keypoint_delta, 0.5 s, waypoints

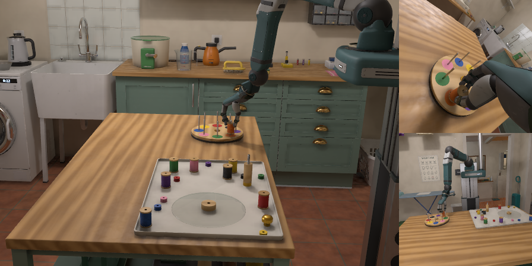R 139 533 1809, 0 100 0, -73 0 68, 24, tips 15 26 124, 24 65 126, 6 66 125. Base. Camera 1469, 1 31 95, 100 -2 0

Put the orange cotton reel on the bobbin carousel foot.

R501510500503500497496500503t501497500i500503500m499503501 B500500500
